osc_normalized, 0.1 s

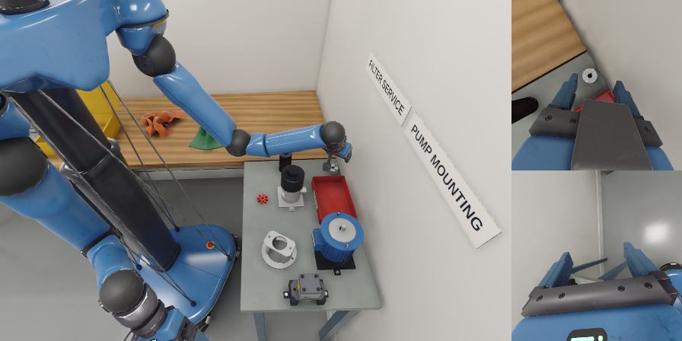R 431 -345 163, 60 -22 -77, -76 -44 -47, 94. L 632 419 131, 17 52 -84, 95 -31 0, 68. Base. Camera 606 -330 836, -27 60 -75, 93 36 -4

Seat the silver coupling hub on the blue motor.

[0.000, 0.000, 0.000, 0.000, 0.000, 0.000, -1.00, -0.001, 0.000, -0.050, -0.014, -0.011, 0.169, -0.45, 0.000, 0.000, 0.000]
